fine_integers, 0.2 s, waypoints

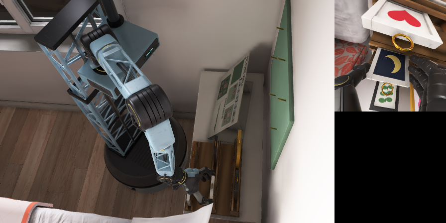R 663 -174 127, 55 27 -79, -58 80 -13, 101, tips 0 -64 176, 30 60 178, 0 60 178, -30 62 178. Camera 927 -529 1674, -37 34 -86, 82 55 -14
66312,-17420,12696,-8194,23461,1062,10088,0,-6441,17559,3034,5976,17822,0,5977,17822,-3034,6202,17813

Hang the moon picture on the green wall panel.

66299,-17417,12667,-8197,23459,1062,9666,0,-7079,17562,3034,4883,17823,0,4884,17822,-3034,6340,17819
